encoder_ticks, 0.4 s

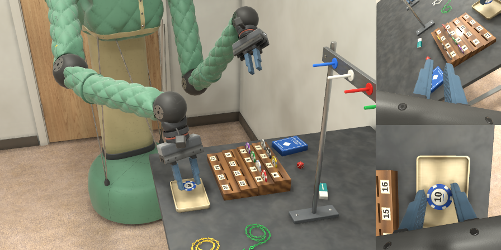R joints 60 11 -43 51 -143 76 23, 1097 -128 50, 35 7 -93, 3 -100 -7, 37. L joints 25 -3 4 115 16 -83 -60, 860 201 235, 82 -28 -51, -56 -58 -59, 17. Torso joints 695. Camera 2045 -496 774, -82 32 -47, 38 92 -4
2729,2176,1553,2628,426,2913,2315,37,2331,2011,2095,3360,2227,1102,1364,17,695

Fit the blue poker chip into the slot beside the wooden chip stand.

2746,2154,1624,2601,500,2983,2419,0,2369,1941,2099,3311,2126,1073,1530,17,695
